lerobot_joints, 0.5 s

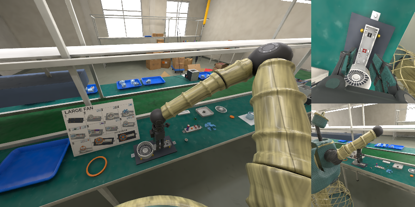R joints 123 34 45 132 -85 -55 -12, 527 -104 58, 1 -2 -100, -99 -14 -1, 49. Torso joints 543. Head -10 36. Camera 136 -16 658, 80 -15 -58, -18 -98 0
{"j1.pos": 123.5, "j2.pos": 33.6, "j3.pos": 45.3, "j4.pos": 132.3, "j5.pos": -84.6, "j6.pos": -55.4, "j7.pos": -11.8, "grip.pos": 44, "t1.pos": 543.3, "pan.pos": -10.3, "tilt.pos": 35.5}

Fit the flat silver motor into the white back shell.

{"j1.pos": 130.4, "j2.pos": 45.7, "j3.pos": 43.1, "j4.pos": 133.4, "j5.pos": -80.1, "j6.pos": -61.9, "j7.pos": -24.1, "grip.pos": 44, "t1.pos": 543.0, "pan.pos": -10.2, "tilt.pos": 35.5}
